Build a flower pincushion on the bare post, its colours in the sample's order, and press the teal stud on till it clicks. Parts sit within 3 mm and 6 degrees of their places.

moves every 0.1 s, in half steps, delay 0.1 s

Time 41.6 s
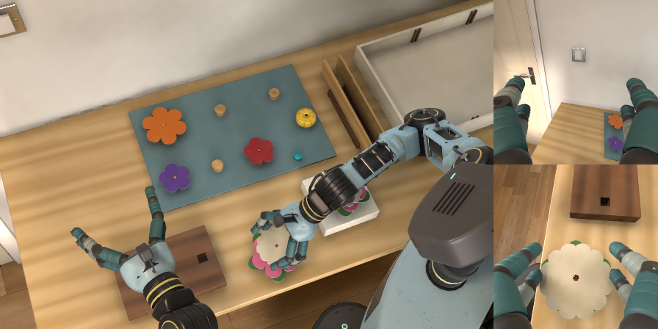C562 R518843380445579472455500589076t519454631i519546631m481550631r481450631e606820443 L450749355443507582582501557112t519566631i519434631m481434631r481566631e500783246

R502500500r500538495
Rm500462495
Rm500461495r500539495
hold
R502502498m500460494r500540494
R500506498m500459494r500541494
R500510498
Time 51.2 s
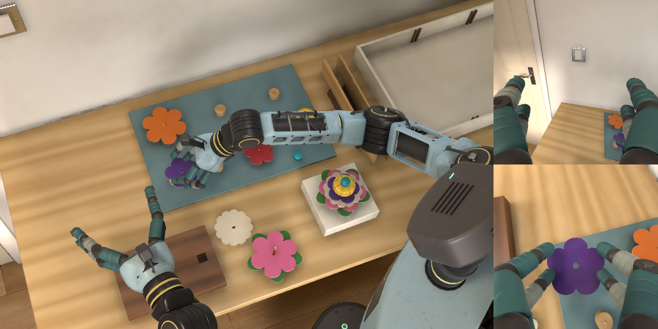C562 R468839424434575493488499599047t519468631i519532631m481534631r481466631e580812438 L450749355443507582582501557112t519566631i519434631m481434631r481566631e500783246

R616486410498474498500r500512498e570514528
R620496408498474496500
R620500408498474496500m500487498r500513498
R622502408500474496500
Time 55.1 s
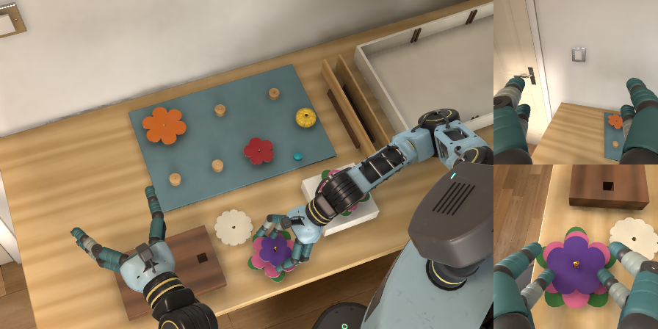C562 R522851382442576471455500589078t519452631i519547631m481535631r481465631e614821443 L450749355443507582582501557112t519566631i519434631m481434631r481566631e500783246

Ri500501500m500507500r500493500
Rm500508500r500491500
Rm500510500r500490500
Rm500508500
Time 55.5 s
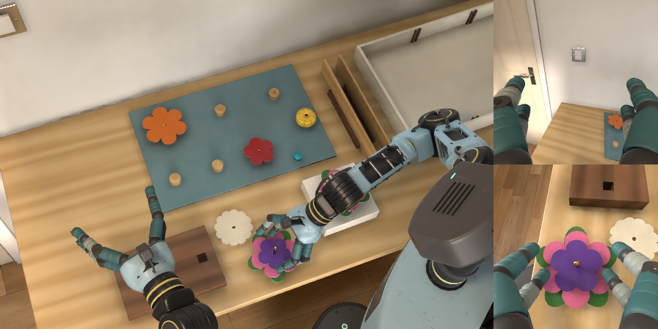C562 R522851382442576471455500589082t519451631i519549631m481542632r481458632e614821443 L450749355443507582582501557112t519566631i519434631m481434631r481566631e500783246

Rm500506499r500495499
R502488500r500497499
R502468500
R500440504
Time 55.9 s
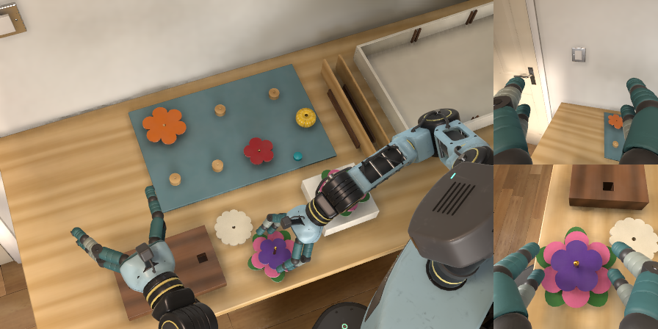C562 R522850382443577471455500589082t519451631i519549631m481549631r481452631e614821443 L450749355443507582582501557112t519566631i519434631m481434631r481566631e500783246

R494412508
R490404530500506500500
R488412564500516500500
R494436600500526498500e520452536
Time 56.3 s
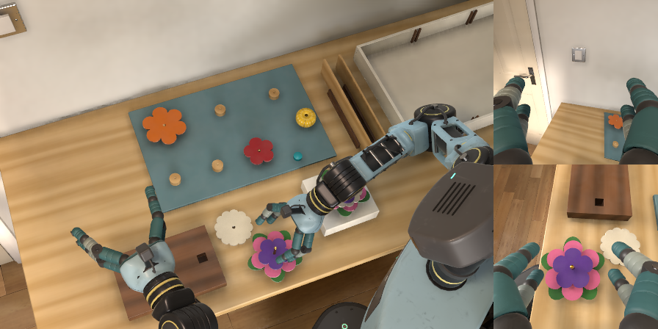C562 R521837385442576472456500590082t519451631i519549631m481549631r481451631e611819445 L450749355443507582582501557112t519566631i519434631m481434631r481566631e500783246

R504462624500534498500e552448538
R514482636500540498500e572446534
R522492640500546500500
R530498638502550500500
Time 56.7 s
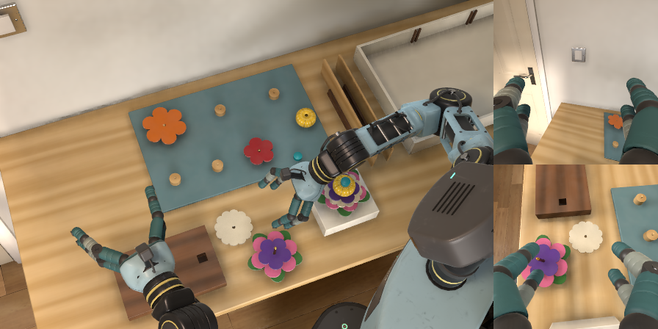C562 R521831404439577482473501596082t519451631i519549631m481549631r481451631e616811450 L450749356443507582582501557112t519566631i519434631m481434631r481566631e500783246

R534498634502550498500
R538500628502550498500
R540500624500552498500
R540500622500552498500
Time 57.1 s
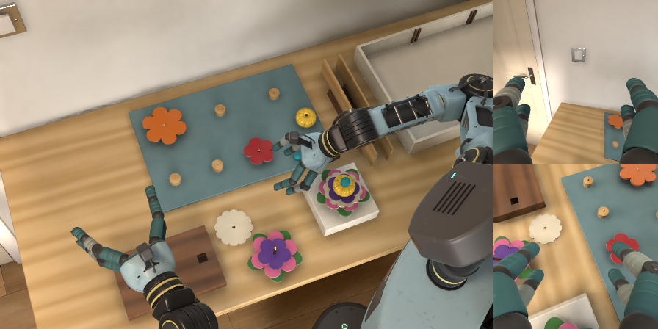C562 R526831425437578499500501600082t519451631i519549631m481549631r481451631e629802453 L451749356443507582582501557112t519566631i519434631m481434631r481566631e500783246

R538498622502552498500
R538498626502552498500
R538498630502552498500
R540502632500550498500
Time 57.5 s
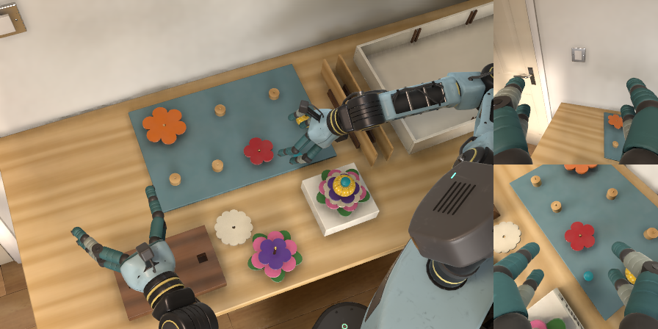C562 R532831445440578516528501596082t519451631i519549631m481549631r481451631e638793454 L451749356443507582582501557112t519566631i519434631m481434631r481566631e500783246

R542506636502550498500
R540518632502546498500
R538534622502542498500
R530550596502534498500
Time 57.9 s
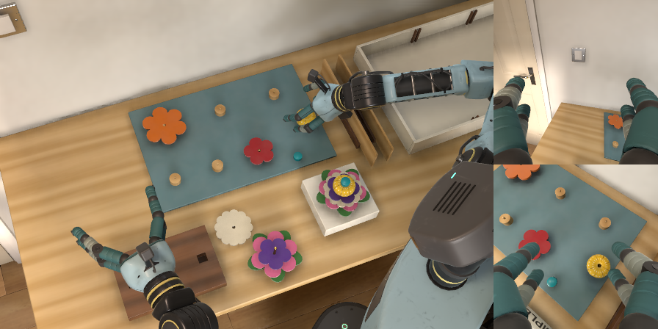C562 R538833466447579531552501586082t519451631i519549631m481549631r481451631e643785453 L451749356443507582582501557112t519566631i519434631m481434631r481566631e500783246

R520564560502526498500
R512568528500518500500
R506562510e490530498
R504546500e492522498
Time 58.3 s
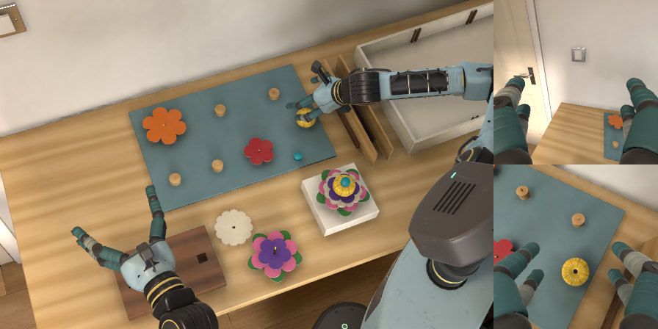C562 R541843477452579538563501577082t519451631i519549631m481549631r481451631e643787453 L451749356443507582582501557112t519566631i519434631m481434631r481566631e500783246

Re494510500
hold
hold
hold
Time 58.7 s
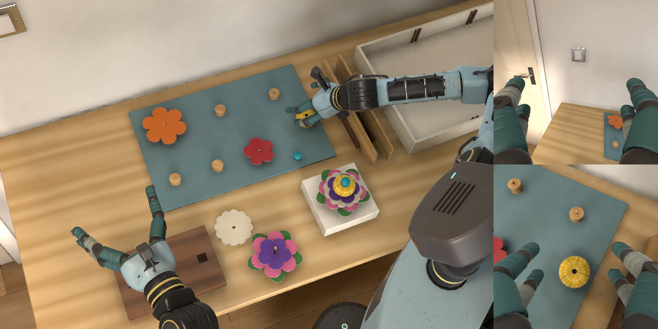C562 R541847477453579539564500577082t519451631i519549631m481549631r481451631e642789453 L451749356443507582582501557112t519566631i519434631m481434631r481566631e500783246

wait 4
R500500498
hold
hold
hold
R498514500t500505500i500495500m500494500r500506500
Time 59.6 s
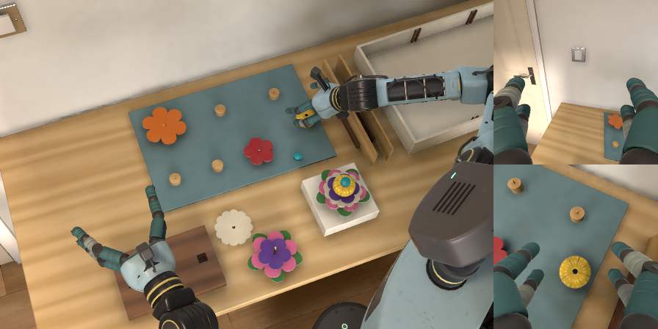C562 R541847477453579539564500577082t519451631i519549631m481549631r481451631e642790453 L451749356443507582582501557112t519566631i519434631m481434631r481566631e500783246

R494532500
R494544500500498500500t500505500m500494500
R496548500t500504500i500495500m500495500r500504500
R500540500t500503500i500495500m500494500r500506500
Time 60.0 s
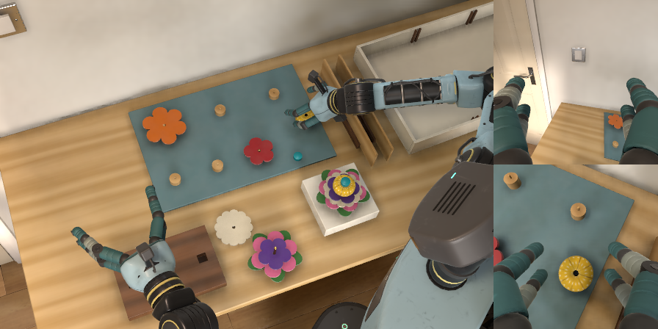C562 R540852477453579539564501577072t519456631i519545631m481544631r481456631e641793453 L451749356443507582582501557112t519566631i519434631m481434631r481566631e500783246

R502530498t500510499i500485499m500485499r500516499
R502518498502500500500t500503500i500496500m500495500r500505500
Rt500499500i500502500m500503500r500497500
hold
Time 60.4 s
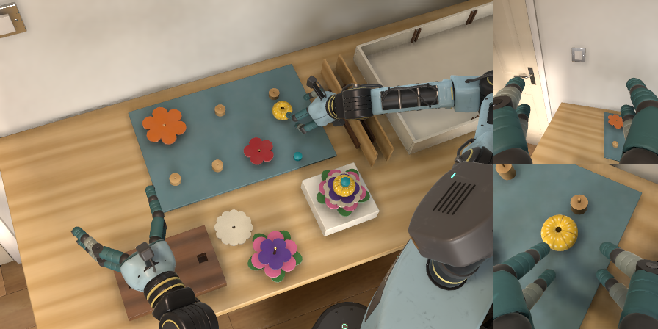C562 R540857477453579539563500577057t519463631i519536631m481534631r481466631e640796452 L451749356443507582582501557112t519566631i519434631m481434631r481566631e500783246

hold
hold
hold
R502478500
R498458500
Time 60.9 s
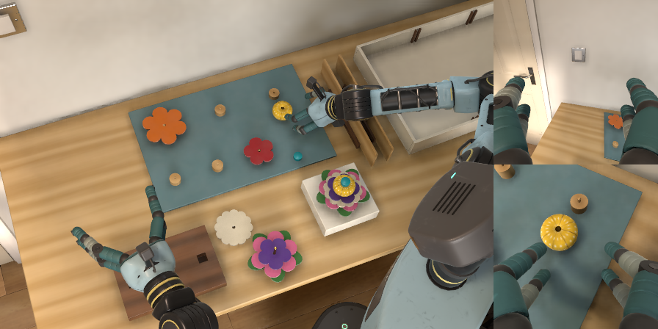C562 R540857477453579539564500577065t519459631i519541631m481540631r481459631e640796452 L451749356443507582582501557112t519566631i519434631m481434631r481566631e500783246

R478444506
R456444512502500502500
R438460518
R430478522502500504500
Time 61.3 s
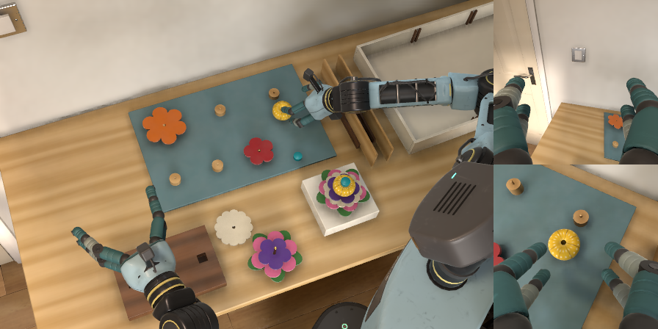C562 R536849478452579540564500577065t519459631i519541631m481541631r481459631e639796452 L451749356443507582582501557112t519566631i519434631m481434631r481566631e500783246

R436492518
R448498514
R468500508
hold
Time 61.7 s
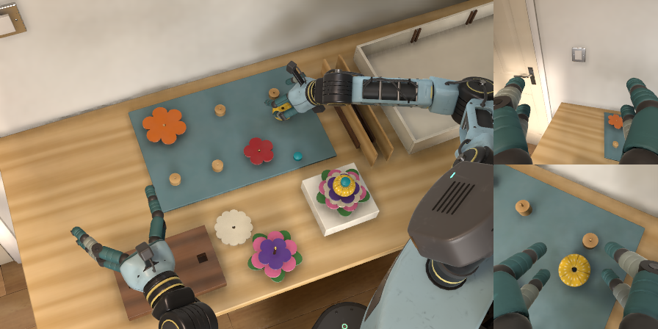C562 R526848481452578540564500577065t519459631i519541631m481541631r481459631e630804452 L450749356443507582582501557112t519566631i519434631m481434631r481566631e500783246

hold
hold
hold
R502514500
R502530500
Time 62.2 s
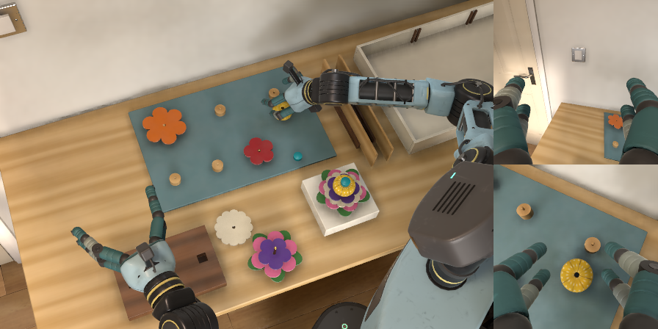C562 R525848482451578540564500577065t519459631i519541631m481541631r481459631e628805452 L451749356443507582582501557112t519566631i519434631m481434631r481566631e500783246

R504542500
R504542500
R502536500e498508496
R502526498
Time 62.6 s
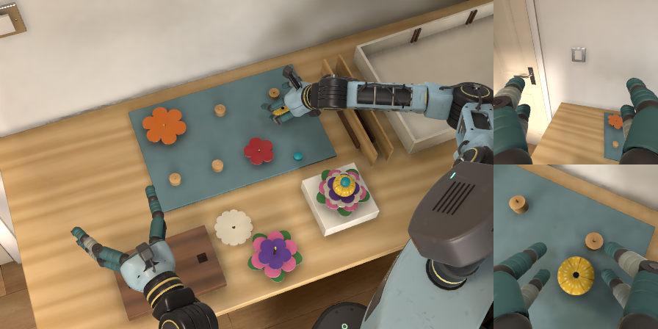C562 R525854482451578540564500577065t519459631i519541631m481541631r481459631e628807451 L451749356443507582582501557112t519566631i519434631m481434631r481566631e500783246

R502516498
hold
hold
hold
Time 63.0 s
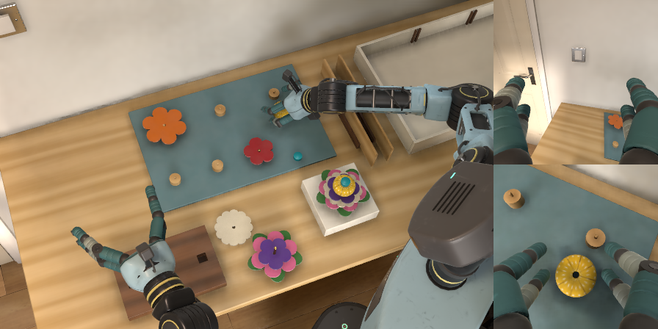C562 R525857482451578540564500577065t519459631i519541631m481541631r481459631e628808451 L451749356443507582582501557112t519566631i519434631m481434631r481566631e500783246

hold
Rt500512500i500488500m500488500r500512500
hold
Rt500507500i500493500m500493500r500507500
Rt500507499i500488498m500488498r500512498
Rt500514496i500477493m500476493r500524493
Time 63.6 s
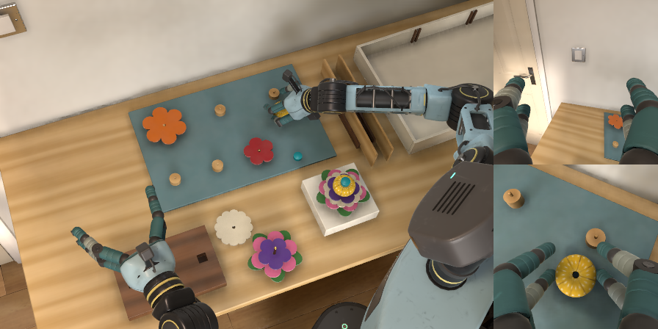C562 R525857482451578540564500577046t519470631i519531631m481532631r481468631e628808451 L451749356443507582582501557112t519566631i519434631m481434631r481566631e500783246

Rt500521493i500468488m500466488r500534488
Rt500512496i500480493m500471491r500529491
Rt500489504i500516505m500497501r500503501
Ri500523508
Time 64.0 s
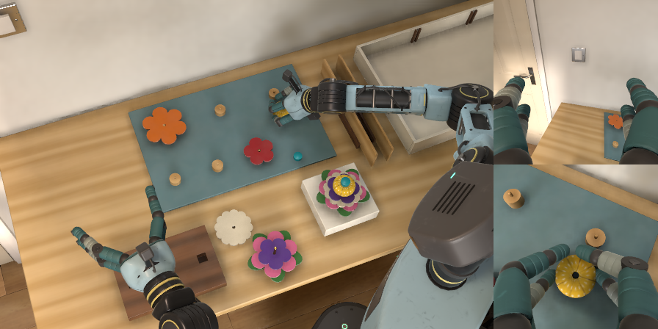C562 R525857482451578540564500577001t519488626i519505623m481530630r481470631e628808451 L451749356443507582582501557112t519566631i519434631m481434631r481566631e500783246

Rr500504501
Rm500495500r500506500
Rt500499500m500494500
Rm500493499r500507498
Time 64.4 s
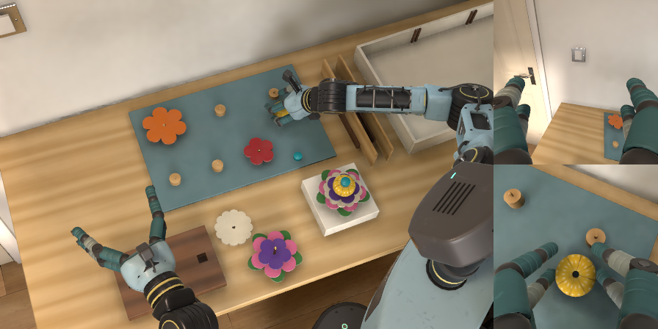C562 R525857482451578540564500577038t519472631i519526631m481532632r481468632e628808451 L451749356443507582582501557112t519566631i519434631m481434631r481566631e500783246

Rr500508499
R500496500m500492498r500509498
R502486500m500491498
R502470498500498500500r500510498
R502452498m500490498
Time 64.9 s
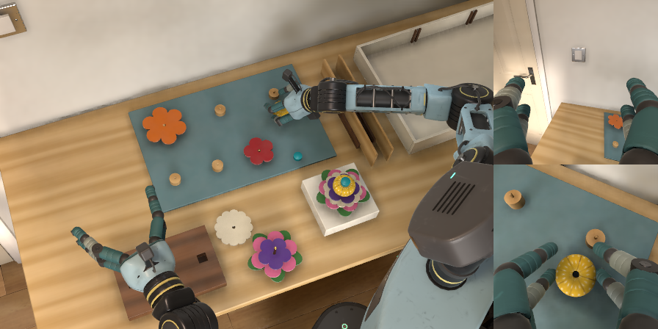C562 R525856482451578540564500577039t519472631i519527631m481531632r481469632e628807451 L451749356443507582582501557112t519566631i519434631m481434631r481566631e500783246

R500430488502492500500r500511498
R500406476500484500500m500489498
R498398448500474500500r500512498
R496402416500466500500m500488498
